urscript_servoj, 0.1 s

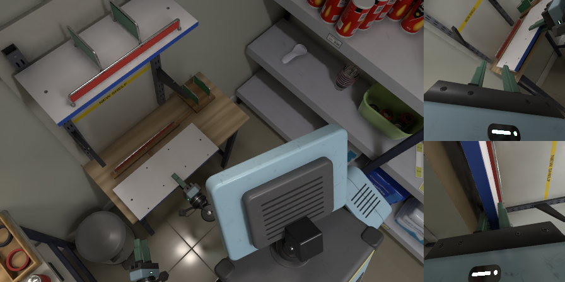R joints 39 3 -61 72 -81 -56 13, 539 3 34, 100 2 -1, 1 0 100, 16. L joints -10 52 -6 125 -139 -6 -66, 412 269 154, 86 -51 -8, -30 -35 -89, 35. Torso joints 446. Base. Camera 204 229 1417, 23 -30 -92, -69 -72 6
servoj([0.6763, 0.0517, -1.0689, 1.2627, -1.4050, -0.9785, 0.2298]) # right
rq_move(218) # right
servoj([-0.1658, 0.9097, -0.1055, 2.1851, -2.4205, -0.0975, -1.1438]) # left
rq_move(175) # left
set_torso([0.446])
set_base([0.000, 0.000, 0.0000])

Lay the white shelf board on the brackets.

servoj([0.6683, 0.0692, -1.0672, 1.3321, -1.3915, -0.9876, 0.1817]) # right
rq_move(254) # right
servoj([-0.1680, 0.9093, -0.1060, 2.1846, -2.4214, -0.0996, -1.1446]) # left
set_base([0.000, 0.000, -0.0002])
